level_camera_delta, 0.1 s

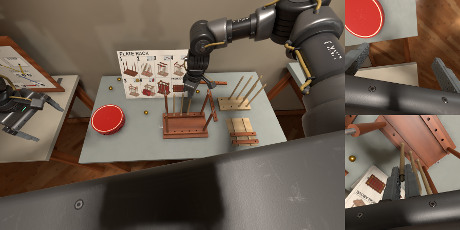R 91 552 417, 0 100 0, -46 0 -89, 9. L -439 440 210, 0 100 0, -33 0 -94, 110. Base. Head -11 61. Camera 1572, 0 88 48, 100 0 0

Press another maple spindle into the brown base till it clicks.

R500512500500500500491 L500500500 B500500500
